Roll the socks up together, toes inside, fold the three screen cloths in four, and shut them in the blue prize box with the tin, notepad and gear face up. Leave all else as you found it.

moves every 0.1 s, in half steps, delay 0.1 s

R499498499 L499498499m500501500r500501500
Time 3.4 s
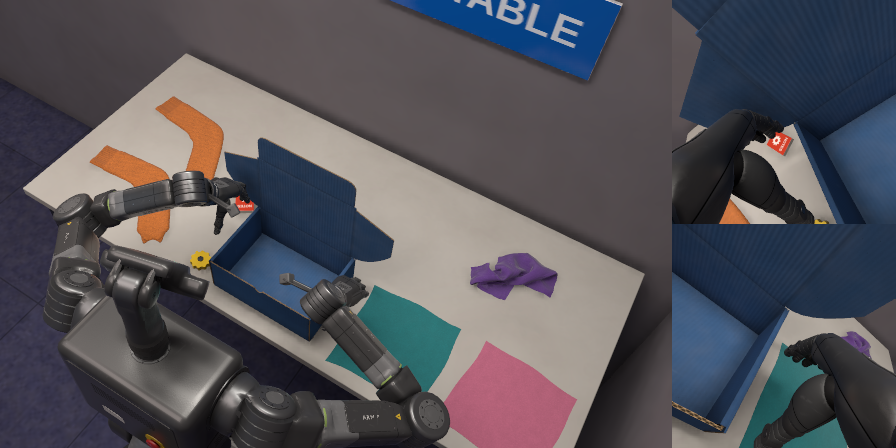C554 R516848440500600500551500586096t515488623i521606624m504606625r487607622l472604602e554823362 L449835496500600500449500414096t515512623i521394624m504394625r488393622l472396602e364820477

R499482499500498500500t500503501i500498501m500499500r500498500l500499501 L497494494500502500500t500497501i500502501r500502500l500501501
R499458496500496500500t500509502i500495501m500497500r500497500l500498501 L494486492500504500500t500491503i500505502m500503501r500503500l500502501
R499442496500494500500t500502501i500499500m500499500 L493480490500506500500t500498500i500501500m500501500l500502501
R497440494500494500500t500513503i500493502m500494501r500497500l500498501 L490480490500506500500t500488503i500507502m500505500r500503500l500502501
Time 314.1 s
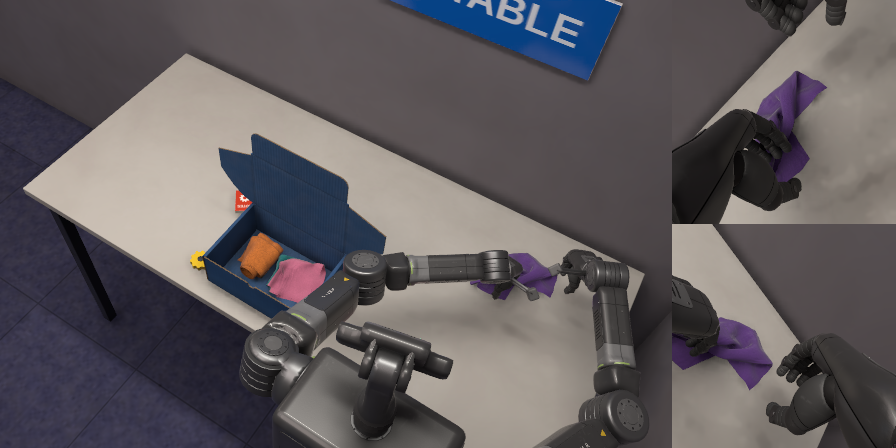C554 R656845460500600502513498599034t515522624i521571625m504571625r488572621l472574609e643803358 L622869466497600496434495425034t515477624i521429626m504429625r487429622l472427609e528812437

L499526501e510498493
L499518499e507502493
L497512500
L496506499
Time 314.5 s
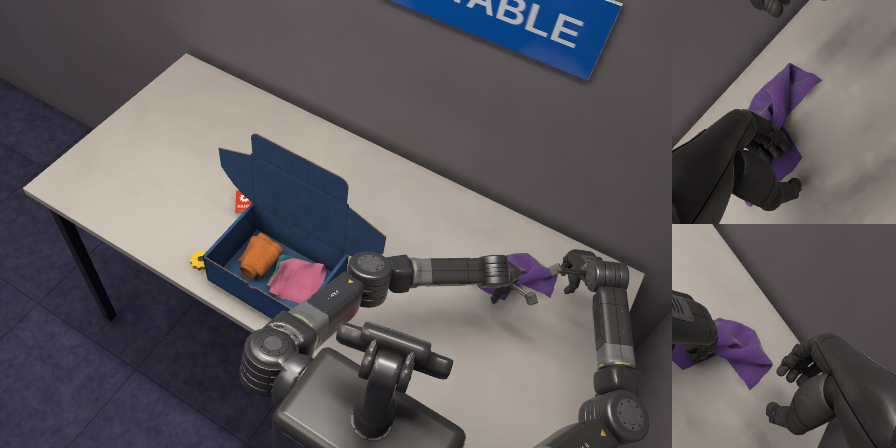C554 R656845460500600502513498599034t515522624i521571625m504571625r488572621l472574609e643803358 L622874466496600496434494425034t515477624i521429626m504429625r487429622l472427609e530812436

hold
L494502494
L492502492
L487502484
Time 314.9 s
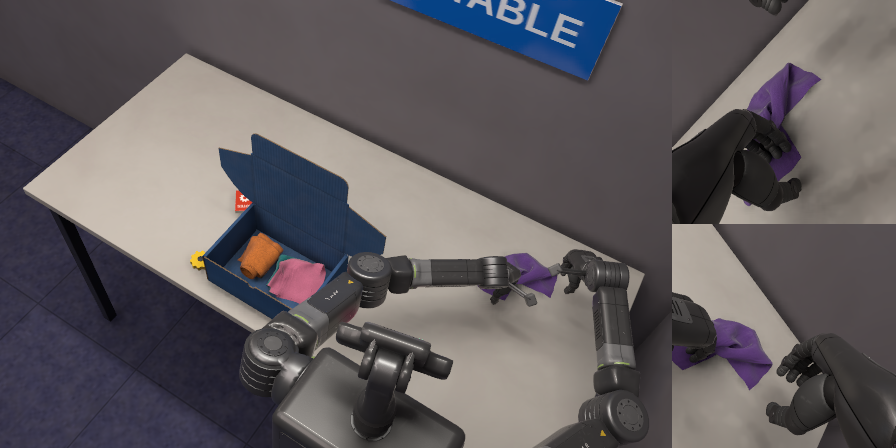C554 R656845460500600502513498599034t515522624i521571625m504571625r488572621l472574609e643804358 L622874465497600496434495425034t515477624i521429625m504429625r487429622l472427609e529813437

L484502479
L483502475
L482500473
L482500473
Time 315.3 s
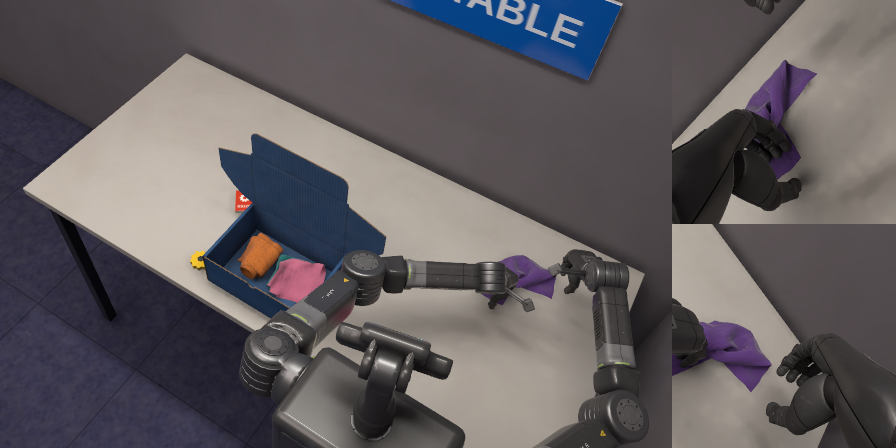C554 R656845460500600502513498599034t515522624i521571625m504571625r488572621l472574609e643804358 L619874461497600496434495425034t515477624i521429625m504429625r487429622l472427609e525814439

L483502475
L487502482
L492500486t500501500m500499500r500499500l501499500
L494496492
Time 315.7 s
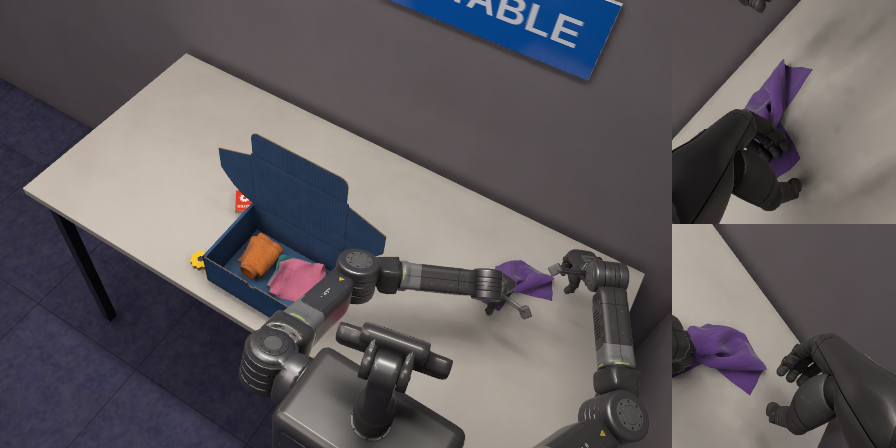C554 R656845460500600502513498599034t515522624i521571625m504571625r488572621l472574609e643804358 L618874457497600496434495425034t515478624i521429625m504429625r487428622l472426609e523815440

L496488499i500499500
L499478504
L500472506
L500480503
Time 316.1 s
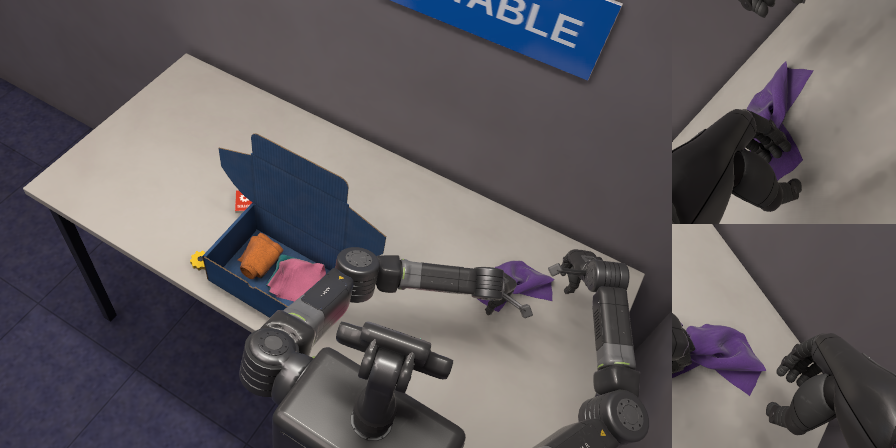C554 R656845460500600502513498599034t515522624i521571625m504571625r488572621l472574609e643804358 L618871457496600496434494425036t514478624i521428625m504428625r487428622l473426609e523813441

L499490501
hold
hold
hold
L503506503507502499500t501499500i500501500m500501500r500501500l500501500
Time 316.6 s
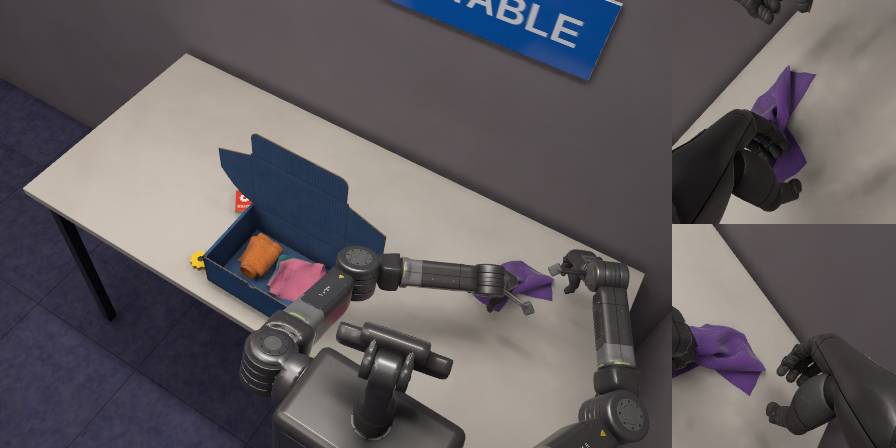C554 R656845460500600502513498599034t515522624i521571625m504571625r488572621l472574609e643804358 L618870458496600496434494425036t514478624i521428625m504428625r487428622l473426609e523813441

L507512504513504499500t501500500r500502500
L508514506514506500500t501495499i500503499m500502499
L510510507514506500500t500499500i500502500m500501500l500501500
L508504511t500495500i500503500m500501500r500505500l500506500
